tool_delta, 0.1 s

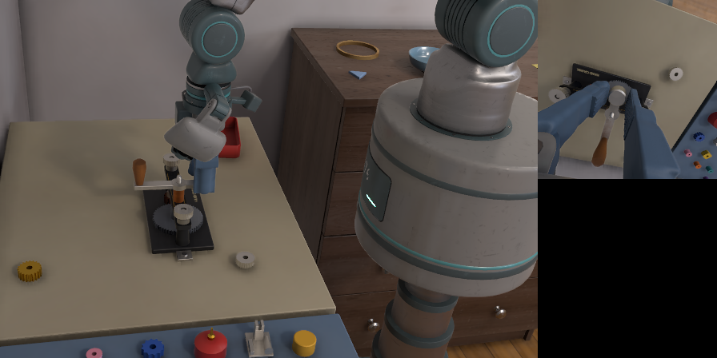R -47 563 886, 0 100 1, 22 0 -97, 29. Base. Camera 652, 5 52 85, 100 -10 0

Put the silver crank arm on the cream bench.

R500498501 B500500500
